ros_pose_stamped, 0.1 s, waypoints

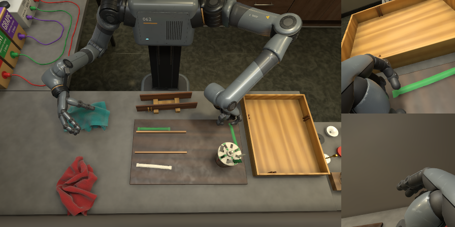R 524 -311 188, 36 81 -47, 92 -23 32, 96, tips 17 -13 122, 29 106 123, 6 107 125, -18 107 121. L 489 303 58, 31 -7 -95, 24 -96 15, 18, tips 17 -22 108, 26 -70 109, 6 -44 75, -13 -41 66. Base. Camera 843 26 945, -41 1 -91, -1 100 2
right_pose: {position: {x: 0.5241, y: -0.3108, z: 0.1878}, orientation: {x: -0.622, y: -0.589, z: -0.477, w: 0.198}}
right_gripper: {position: 0.0960}
right_thumb: {thumb_x: 0.0168, thumb_y: -0.0127, thumb_z: 0.1219}
right_index: {index_x: 0.0291, index_y: 0.1059, index_z: 0.1235}
right_middle: {middle_x: 0.0056, middle_y: 0.1070, middle_z: 0.1246}
right_ring: {ring_x: -0.0180, ring_y: 0.1068, ring_z: 0.1211}
left_pose: {position: {x: 0.4895, y: 0.3029, z: 0.0577}, orientation: {x: 0.978, y: 0.131, z: 0.152, w: 0.056}}
left_gripper: {position: 0.0180}
left_thumb: {thumb_x: 0.0171, thumb_y: -0.0221, thumb_z: 0.1080}
left_index: {index_x: 0.0260, index_y: -0.0697, index_z: 0.1089}
left_middle: {middle_x: 0.0056, middle_y: -0.0436, middle_z: 0.0749}
left_ring: {ring_x: -0.0131, ring_y: -0.0405, ring_z: 0.0663}
base: {forward: 0.0000, left: 0.0000, turn_left: 0.000}

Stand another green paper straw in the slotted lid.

right_pose: {position: {x: 0.5238, y: -0.3111, z: 0.1875}, orientation: {x: -0.622, y: -0.589, z: -0.477, w: 0.198}}
left_pose: {position: {x: 0.4792, y: 0.3041, z: 0.0576}, orientation: {x: 0.974, y: 0.144, z: 0.173, w: 0.037}}
left_gripper: {position: 0.0181}
left_thumb: {thumb_x: 0.0171, thumb_y: -0.0206, thumb_z: 0.1075}
left_index: {index_x: 0.0259, index_y: -0.0687, index_z: 0.1084}
left_middle: {middle_x: 0.0056, middle_y: -0.0436, middle_z: 0.0747}
left_ring: {ring_x: -0.0132, ring_y: -0.0405, ring_z: 0.0664}
base: {forward: -0.0001, left: 0.0000, turn_left: -0.001}
